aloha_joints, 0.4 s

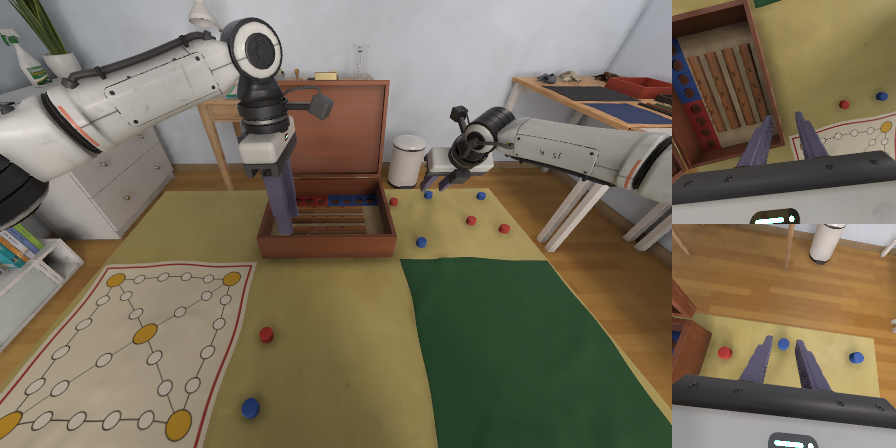R joints 96 33 -106 63 -100 51 37, 738 -266 47, 57 1 -82, 1 -100 0, 40. L joints 95 21 -79 75 97 -103 -37, 510 88 125, -7 -6 -100, -100 7 6, 40. Torso joints 216. Base. Head 0 42. Camera 154 0 432, 74 0 -67, 0 -100 0
[1.664, 0.361, -1.380, 1.316, 1.695, -1.796, -0.654, 0.31, 1.671, 0.574, -1.843, 1.103, -1.752, 0.894, 0.639, 0.31, 0.216, 0.000, 0.000, 0.000, -0.001, 0.731]

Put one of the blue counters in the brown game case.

[1.611, 0.588, -1.325, 1.679, 1.792, -1.753, -0.622, 0.31, 1.670, 0.574, -1.844, 1.103, -1.753, 0.892, 0.641, 0.31, 0.217, 0.000, 0.000, 0.000, -0.001, 0.731]
